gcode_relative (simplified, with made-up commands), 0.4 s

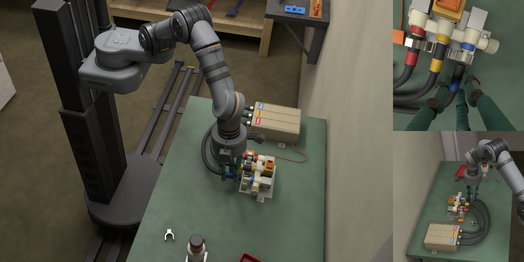R 541 -291 54, 10 0 -99, 86 -49 9, 28. Camera 599 -1027 1035, -16 66 -73, 97 24 2

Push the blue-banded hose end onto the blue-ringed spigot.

G91 G1 X8.5 Y-2.1 Z0.8 A0.6 B-0.4 C-0.5 S18.5
